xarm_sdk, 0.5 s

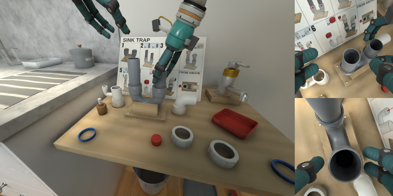R 496 -168 154, 28 26 -92, 71 -70 2, 52, tips 0 -35 145, 12 33 146, -12 35 146. L 540 -47 280, 30 -63 -72, -90 -45 1, 68, tips 0 43 145, 12 -42 147, -12 -42 147. Base. Head -18 30. Camera 194 -28 257, 83 -27 -49, -31 -95 0
right.set_servo_cartesian([495.6, -168.0, 154.2, 178.8, -22.8, 45.9])
right.set_gripper_position(349)
right.move_thumb(0.0, -34.9, 145.2)
right.move_index(11.5, 33.2, 146.1)
right.move_middle(-11.5, 34.5, 146.2)
left.set_servo_cartesian([539.5, -47.1, 279.8, 178.9, -44.1, -62.7])
left.set_gripper_position(457)
left.move_thumb(0.0, 43.0, 145.4)
left.move_index(11.5, -41.9, 146.7)
left.move_middle(-11.5, -41.9, 146.9)
base.move(0.0, 0.0, 0.0)
head.move(-17.8, 29.7)

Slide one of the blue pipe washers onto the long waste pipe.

right.set_servo_cartesian([495.6, -167.8, 172.5, 178.8, -22.8, 45.9])
right.set_gripper_position(386)
right.move_thumb(0.0, -38.0, 145.2)
right.move_index(11.5, 36.6, 146.0)
right.move_middle(-11.5, 37.2, 146.2)
left.set_servo_cartesian([539.7, -47.2, 279.9, 178.9, -44.1, -62.7])
left.set_gripper_position(460)
left.move_thumb(0.0, 43.2, 145.4)
left.move_index(11.5, -42.4, 146.7)
left.move_middle(-11.5, -42.6, 146.8)
base.move(0.1, 0.2, 0.0)
